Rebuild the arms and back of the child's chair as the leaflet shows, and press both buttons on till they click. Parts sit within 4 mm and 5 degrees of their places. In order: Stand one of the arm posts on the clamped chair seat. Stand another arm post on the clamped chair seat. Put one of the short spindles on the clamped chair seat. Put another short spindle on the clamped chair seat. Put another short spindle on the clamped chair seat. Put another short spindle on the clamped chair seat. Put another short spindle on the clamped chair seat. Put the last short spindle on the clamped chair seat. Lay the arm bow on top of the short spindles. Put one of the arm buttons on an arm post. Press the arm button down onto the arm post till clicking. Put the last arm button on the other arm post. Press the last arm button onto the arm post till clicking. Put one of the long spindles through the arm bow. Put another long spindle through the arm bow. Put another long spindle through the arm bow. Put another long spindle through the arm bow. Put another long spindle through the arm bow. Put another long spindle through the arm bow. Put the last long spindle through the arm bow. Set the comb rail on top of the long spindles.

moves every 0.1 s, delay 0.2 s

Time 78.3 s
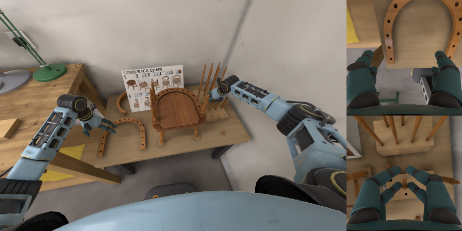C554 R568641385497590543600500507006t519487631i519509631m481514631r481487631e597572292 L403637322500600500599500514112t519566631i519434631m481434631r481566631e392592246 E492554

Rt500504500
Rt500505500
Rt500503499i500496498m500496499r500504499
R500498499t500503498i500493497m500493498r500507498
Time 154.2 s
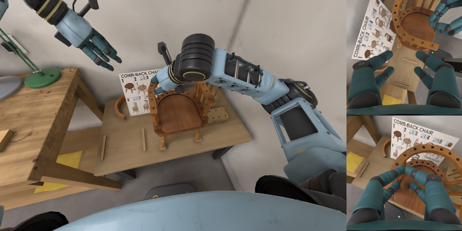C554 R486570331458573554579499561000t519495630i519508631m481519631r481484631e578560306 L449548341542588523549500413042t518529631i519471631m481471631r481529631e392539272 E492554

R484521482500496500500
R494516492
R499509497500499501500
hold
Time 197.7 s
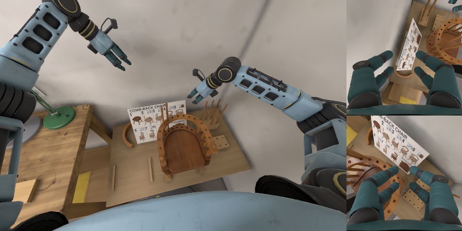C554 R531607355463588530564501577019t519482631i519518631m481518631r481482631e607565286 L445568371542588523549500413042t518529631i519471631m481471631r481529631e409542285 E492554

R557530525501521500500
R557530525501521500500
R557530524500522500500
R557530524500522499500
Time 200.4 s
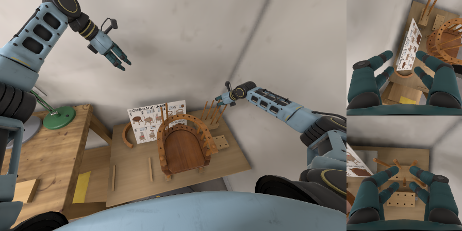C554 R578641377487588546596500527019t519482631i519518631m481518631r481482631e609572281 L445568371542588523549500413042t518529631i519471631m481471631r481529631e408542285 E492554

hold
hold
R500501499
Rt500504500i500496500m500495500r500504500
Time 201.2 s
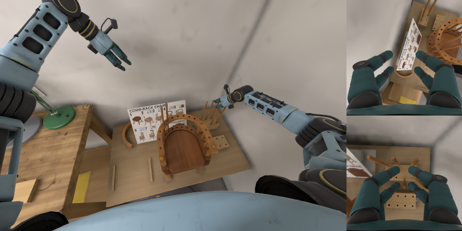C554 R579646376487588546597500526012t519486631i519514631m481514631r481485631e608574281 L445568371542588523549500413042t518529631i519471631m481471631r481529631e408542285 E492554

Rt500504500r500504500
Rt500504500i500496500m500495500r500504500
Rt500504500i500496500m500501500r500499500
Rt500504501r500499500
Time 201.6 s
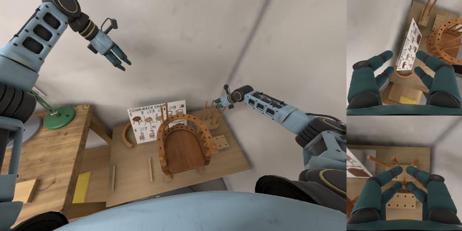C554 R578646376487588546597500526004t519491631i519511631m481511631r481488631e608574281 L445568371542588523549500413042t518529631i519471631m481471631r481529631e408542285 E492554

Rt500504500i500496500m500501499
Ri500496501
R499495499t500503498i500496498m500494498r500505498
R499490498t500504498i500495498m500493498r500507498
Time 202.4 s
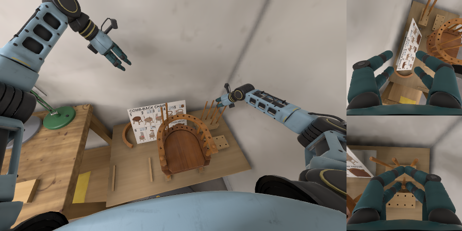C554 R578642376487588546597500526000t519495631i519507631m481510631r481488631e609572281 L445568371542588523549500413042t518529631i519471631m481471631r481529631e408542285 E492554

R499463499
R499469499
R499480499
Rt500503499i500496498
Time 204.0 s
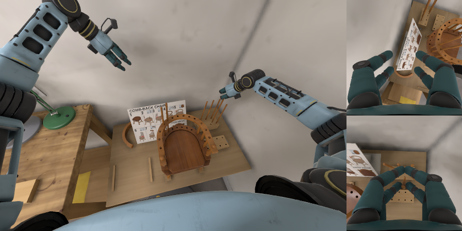C554 R577620376487588547596500527000t519495631i519508630m481510631r481488631e612564279 L445568371542588523549500413042t518529631i519471631m481471631r481529631e408542285 E492554

R462441498500490500500
R454446497500488500500
R447451497500486500500
R443455496500485500500
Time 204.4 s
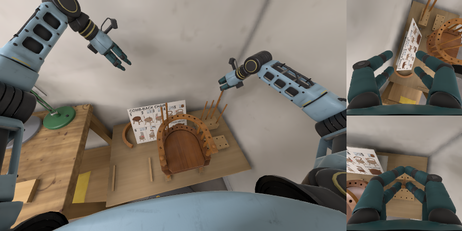C554 R567602376483587545593500536000t519495631i519508630m481510631r481488631e611561283 L445568371542588523549500413042t518529631i519471631m481471631r481529631e408542285 E492554

R441457495500485500500
R441458492500484500500
R442458488500484500500e474489525
R443458484500484500500e474487523
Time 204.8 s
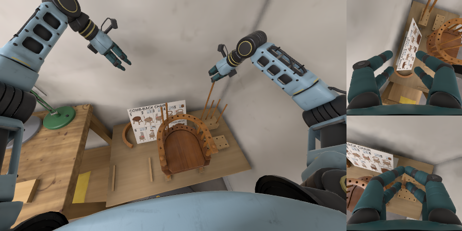C554 R548587375475588541586500551000t519495631i519508630m481510631r481488631e604559291 L445568371542588523549500413042t518529631i519471631m481471631r481529631e409542285 E492554

R445457480500484500500e475484521
R447457476500484500500
R449458472500484500500
R451458468500484500500
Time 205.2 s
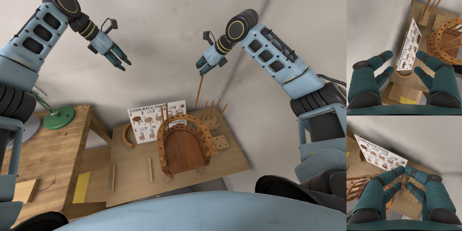C554 R530574369469588536575500566000t519495631i519508630m481510631r481488631e596554298 L445568370542588523549500413042t518529631i519471631m481471631r481529631e409542285 E492554

R453458464500484501500
R455459460500484501500
R457460459500484501500
R459461459500484500500
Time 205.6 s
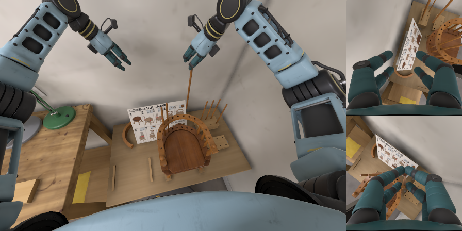C554 R514560358463588530562499578000t519495631i519508630m481510631r481488631e589549302 L445568370542588523549500413042t518529631i519471631m481471631r481529631e409542285 E492554

R462469461500486500500
R465481464500487500500
R472497471499489500500
R482511480
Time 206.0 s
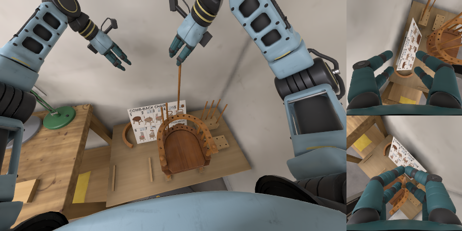C554 R502550347459588525550499587000t519495631i519508630m481510631r481488631e583545305 L445568370542588523549500413042t518529631i519471631m481471631r481529631e409542285 E492554

R491519488499496501500e501508500
R497520494500498501500
R500515497
hold
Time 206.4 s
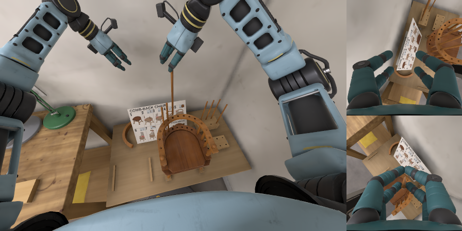C554 R496554341457588521543500590000t519495631i519508630m481510631r481488631e580546306 L445568370542588523549500413042t518529631i519471631m481471631r481529631e409542285 E492554

R500503498
hold
hold
hold
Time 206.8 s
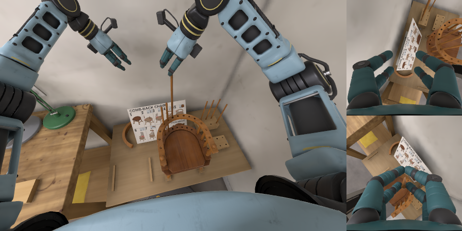C554 R496556341456587521542500591000t519495631i519508630m481510631r481488631e581547306 L445567370542588523549500413042t518529631i519471631m481471631r481529631e409542285 E492554

hold
hold
R501500499
R502500499
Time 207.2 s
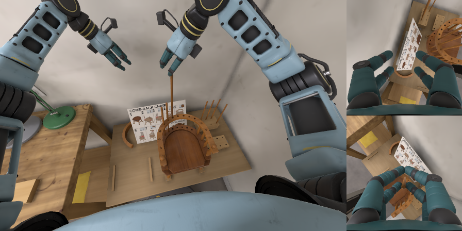C554 R496556341456588521542500591000t519495631i519508630m481510631r481488631e581548306 L445568370542588523549500413042t518529631i519471631m481471631r481529631e409542285 E492554

hold
hold
hold
hold
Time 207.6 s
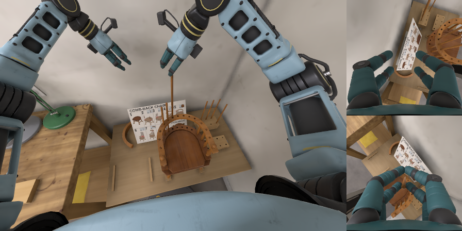C554 R496556341456588521542500591000t519495631i519508630m481510631r481488631e581548306 L445568370542588523549500413042t518529631i519471631m481471631r481529631e409542285 E492554

R500503499
R499506498
R499508498
R500508498
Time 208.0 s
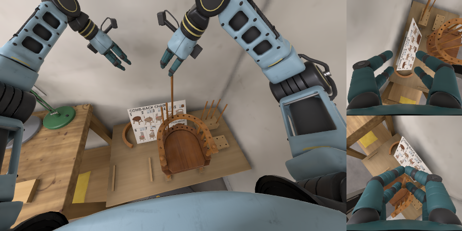C554 R496557341456588521542500591000t519495631i519508630m481510631r481488631e581548306 L445568370542588523549500413042t518529631i519471631m481471631r481529631e409542285 E492554

R500505499
hold
hold
hold
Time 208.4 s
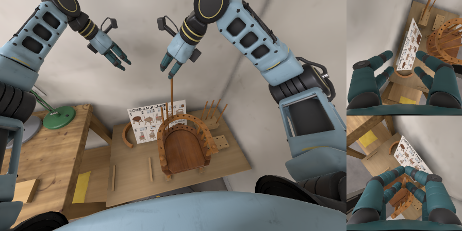C554 R496559341456588521542500591000t519495631i519508630m481510631r481488631e582549306 L445568370542588523549500413042t518529631i519471631m481471631r481529631e409542285 E492554

hold
R500508499
R501517499
R501531499
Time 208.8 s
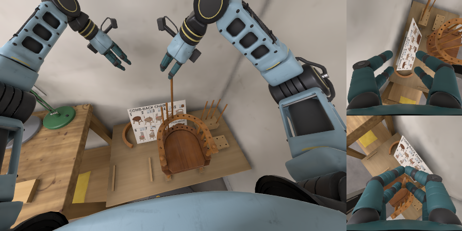C554 R496559341456588521542500591000t519495631i519508630m481510631r481488631e582549306 L445568370542588523549500413042t518529631i519471631m481471631r481529631e409542285 E492554

R502542500
R502551500
R503555501
R503552500
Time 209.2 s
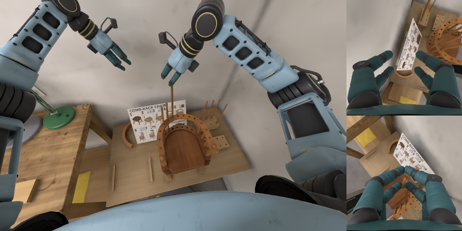C554 R496572341456588521542500591000t519495631i519508630m481510631r481488631e585556304 L445568370542588523549500413042t518529631i519471631m481471631r481529631e409542285 E492554

R502547500
R501539499
R501532499e504511495
R501526499e503508496
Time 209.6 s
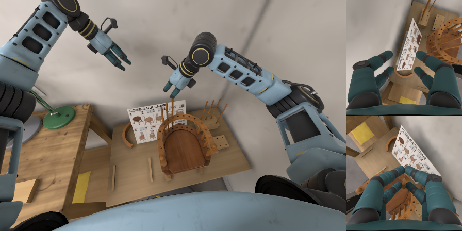C554 R496588342456588521542500591000t519495631i519508630m481510631r481488631e587563301 L445568370542588523549500413042t518529631i519471631m481471631r481529631e409542285 E492554

R501521499e502506497
R500514498
R500507498
hold
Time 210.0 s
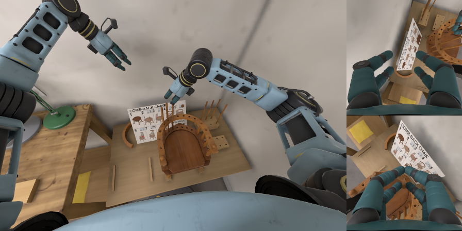C554 R497596342456588521542500591000t519495631i519508630m481510631r481488631e589566300 L445568370542588523549500413042t518529631i519471631m481471631r481529631e409542285 E492554

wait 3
Rt500498500i500500499m500498499r500503499
Rt500491500i500507500m500504500r500498499
Rt500487500i500511501m500508500r500494500
Rm500508500r500494500
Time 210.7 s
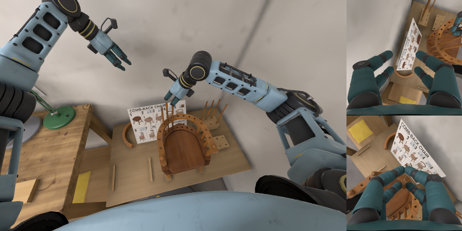C554 R497597342456588521542500591000t519493631i519508630m481510631r481488631e589566300 L445568371542588523549500413042t518529631i519471631m481471631r481529631e409542285 E492554

hold
Rm500502500
Rt500500501i500501500
Rt500501500
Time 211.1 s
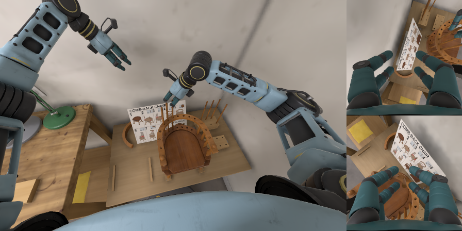C554 R497597342456588521542500591020t519482631i519518631m481518631r481482631e589566300 L445568371542588523549500413042t518529631i519471631m481471631r481529631e409542285 E492554

hold
R501497499
R501489499
R503480500
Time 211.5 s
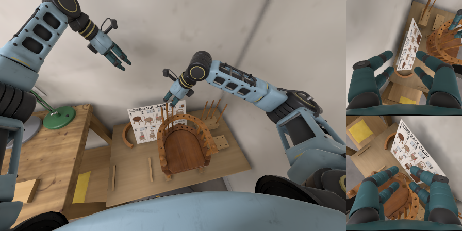C554 R497597342456588521542500591020t519482631i519518631m481518631r481482631e589566300 L445568370542588523549500413042t518529631i519471631m481471631r481529631e409542285 E492554

R513476504500503500500
R526479510500507500500
R541495515500511500500
R552511519500513500500
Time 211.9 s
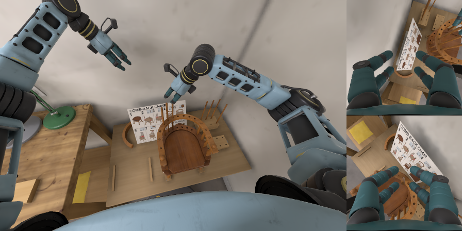C554 R500590343457587522545500589020t519482631i519518631m481518631r481482631e591564300 L445568370542588523549500413042t518529631i519471631m481471631r481529631e409542285 E492554

R558523521500514500500
R561528522500515499500
R561530522500515499500e530499474
R560530522500516499500
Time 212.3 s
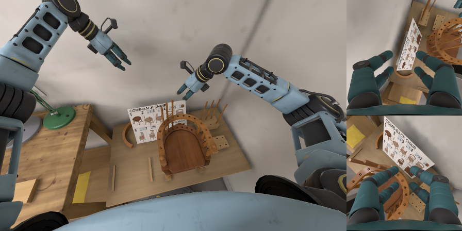C554 R518596350460587528558500582020t519482631i519518631m481518631r481482631e601565292 L445568371542588523549500413042t518529631i519471631m481471631r481529631e409542285 E492554

R560530522500516500500
R560530522500516500500
R560530522500515499500
R560530522500515499500
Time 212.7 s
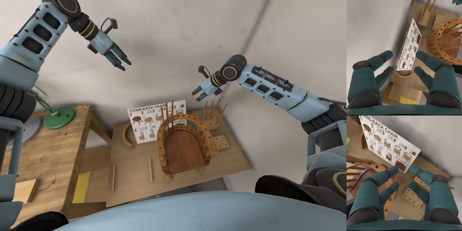C554 R537606358466588534571501570020t519482631i519518631m481518631r481482631e609564284 L445568371542588523549500413042t518529631i519471631m481471631r481529631e409542285 E492554

R560530523500515499500
R560530523501516499500
R560529523501516499500
R560530522501516499500
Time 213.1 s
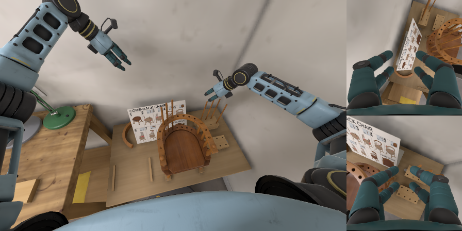C554 R557616366472588539582501557020t519482631i519518631m481518631r481482631e613565279 L445568371542588523549500413042t518529631i519471631m481471631r481529631e408542285 E492554

R560530522500515500500
R558530522500515500500
R554532520500514499500e492508508
R547534517501512499500
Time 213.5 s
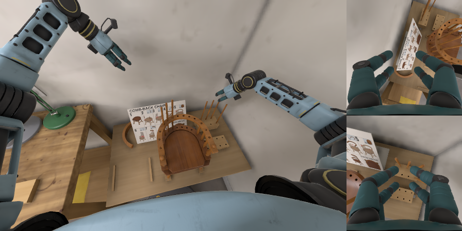C554 R577626374479588543591501542020t519482631i519518631m481518631r481482631e613567278 L445568371542588523549500413042t518529631i519471631m481471631r481529631e408542285 E492554

R531533511501509499500
R517528506
R506518501
hold
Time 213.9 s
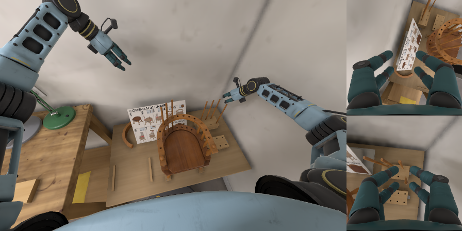C554 R590637379484588545595501532020t519482631i519518631m481518631r481482631e610570280 L445568371542588523549500413042t518529631i519471631m481471631r481529631e408542285 E492554

R499502499
hold
hold
hold
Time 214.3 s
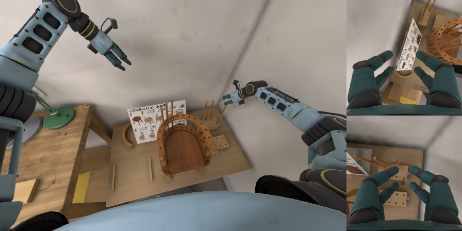C554 R591639379485588545595500531020t519482631i519518631m481518631r481482631e609571280 L445568371542588523549500413042t518529631i519471631m481471631r481529631e408542285 E492554

hold
hold
R497498499
hold
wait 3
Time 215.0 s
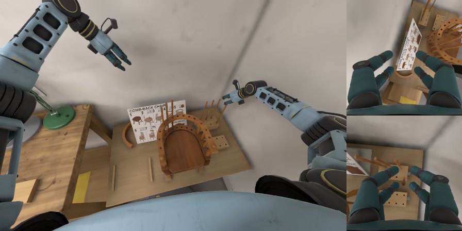C554 R590639379485588546595500531020t519482631i519518631m481518631r481482631e609571281 L445568371542588523549500413042t518529631i519471631m481471631r481529631e408542285 E492554

R499505498
R499512497
R499517497
R499517498
R499512498
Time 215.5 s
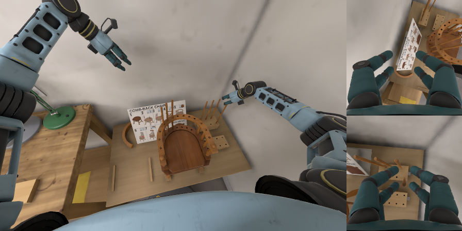C554 R590642379485588545595500531020t519482631i519518631m481518631r481482631e609572281 L445568371542588523549500413042t518529631i519471631m481471631r481529631e408542285 E492554

hold
hold
Rt500504500i500495500m500495500r500505500
hold
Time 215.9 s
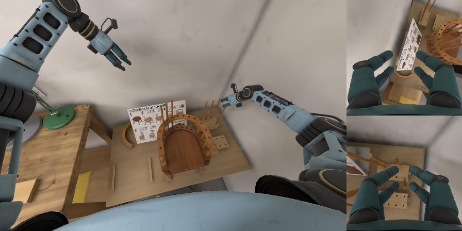C554 R590646379485588545595500531020t519482631i519518631m481518631r481482631e608573281 L445568371542588523549500413042t518529631i519471631m481471631r481529631e408542285 E492554

Rt500504500i500495500r500505500
Rt500504500i500495500m500495500r500505500
Rt500504500i500495500m500495500r500505500
Rt500504500i500495500r500505500
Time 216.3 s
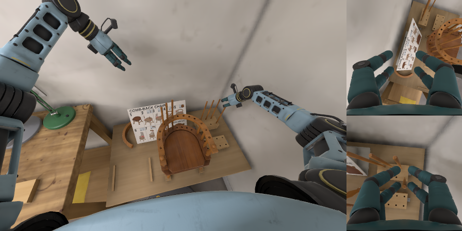C554 R590646379485588545595500531011t519487631i519514631m481514631r481486631e608573281 L445568371542588523549500413042t518529631i519471631m481471631r481529631e408542285 E492554

Rt500504500i500495500m500501500r500501500
Rt500504500i500495500m500501500
R499498499t500504500i500495500r500500499
R499495499t500501500i500498499m500496499r500505499
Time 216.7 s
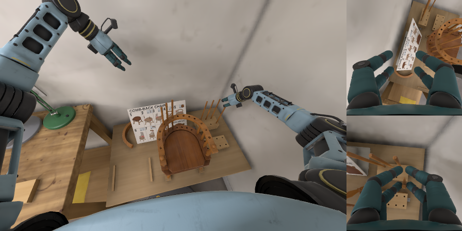C554 R590646379485588546595500531001t519491631i519508631m481512632r481488632e608573281 L445568371542588523549500413042t518529631i519471631m481471631r481529631e408542285 E492554

R499490499t500502499i500496498m500493498r500507498
R499484499r500507498
R499479499t500503499i500495498m500493498r500508498
R499470498
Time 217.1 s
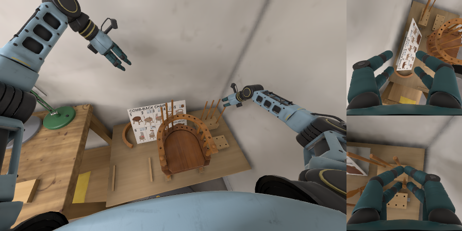C554 R590644379485588546595500531000t519493631i519506631m481512631r481490632e608572281 L445568371542588523549500413042t518529631i519471631m481471631r481529631e408542285 E492554

R500463498
R500463498r500507497
R500469499
R499480499
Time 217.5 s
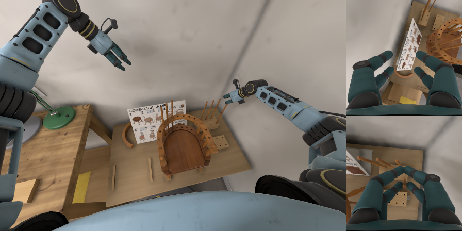C554 R590635379485588546595500531000t519493631i519506631m481512632r481490632e611569279 L445568371542588523549500413042t518529631i519471631m481471631r481529631e408542285 E492554

hold
hold
hold
hold
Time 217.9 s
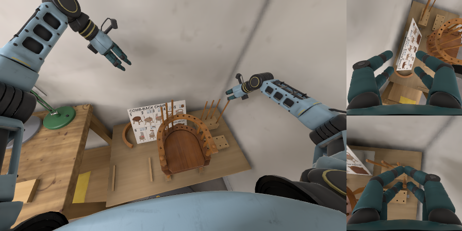C554 R590628379485588546595500531000t519493631i519506631m481512632r481491632e612567279 L445568371542588523549500413042t518529631i519471631m481471631r481529631e408542285 E492554

hold
hold
R499488498
R498475498
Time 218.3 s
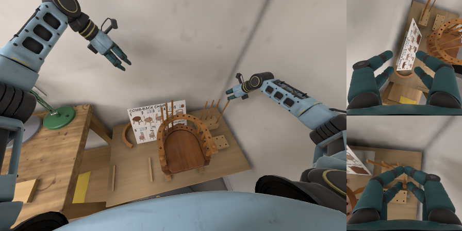C554 R590628379485588546595500531000t519493631i519506631m481512632r481491632e612567279 L445568371542588523549500413042t518529631i519471631m481471631r481529631e408542285 E492554

R497457498
R494445497500499500500e505481500
R490435495500498500500e504481502
R484431493500497500500t500502499i500496498e503480502
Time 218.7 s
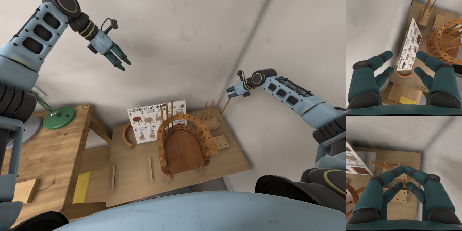C554 R589620379485588546595500531000t519493631i519506631m481512632r481491632e613564278 L445568371542588523549500413042t518529631i519471631m481471631r481529631e408542285 E492554

R478431490500496500500
R471433488500494500500
R464436485499493500500
R458440483499492500500
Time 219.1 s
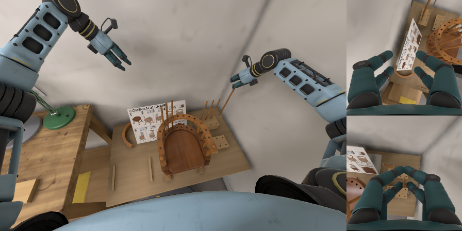C554 R584598377484588546594500534000t519493631i519506631m481512632r481491632e615557278 L445568371542588523549500413042t518529631i519471631m481471631r481529631e408542285 E492554

R452445480499491500500
R447450478500490500500
R443456476500489500500
R439461476500489500500
